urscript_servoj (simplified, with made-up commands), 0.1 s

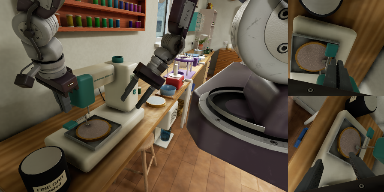R joints -21 44 125 133 27 -76, 428 45 179, 32 48 -82, 46 68 57, 60. L joints 15 48 95 35 27 -123, 537 243 193, 30 -20 -93, 94 25 24, 3. Torso joints 744. Camera 71 423 444, 56 -72 -42, -78 -63 4
right: servoj([-0.3625, 0.7652, 2.1887, 2.3194, 0.4712, -1.3328])
right: rq_move(116)
left: servoj([0.2616, 0.8296, 1.6660, 0.6194, 0.4769, -2.1404])
left: rq_move(248)
set_torso([0.744])

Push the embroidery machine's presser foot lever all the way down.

right: servoj([-0.3625, 0.7658, 2.1870, 2.3178, 0.4701, -1.3305])
left: servoj([0.2764, 0.7328, 1.6878, 0.5481, 0.5461, -2.0695])
left: rq_move(177)
